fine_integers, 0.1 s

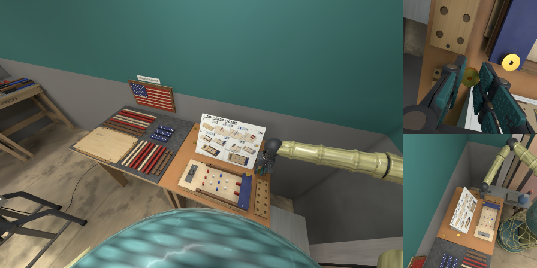R 586 -266 947, 1 0 -100, 19 98 0, 22. Base. Camera 130 12 1685, 69 11 -72, 16 -99 0
58577,-26637,94721,3032,31210,-55,2160,0,0,0

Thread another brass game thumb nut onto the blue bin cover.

55437,-22250,94890,-2626,31302,24,0,-5,-1,-3
